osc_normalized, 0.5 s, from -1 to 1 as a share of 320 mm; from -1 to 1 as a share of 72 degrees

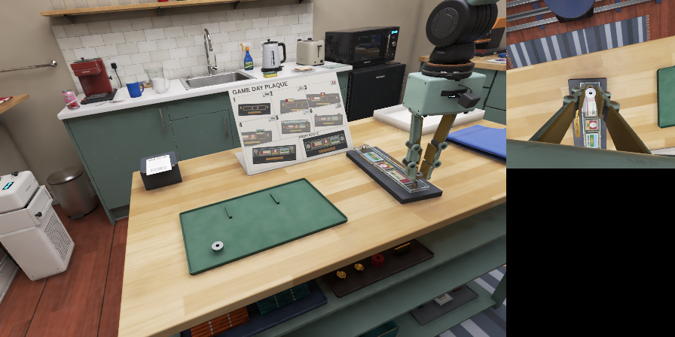R 743 35 86, 0 1 -100, 33 95 1, 25. Camera 331 615 464, 83 -26 -50, -34 -94 -9

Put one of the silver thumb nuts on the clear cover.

[-0.001, -0.002, -0.015, 0.000, 0.000, 0.000, 0.82]
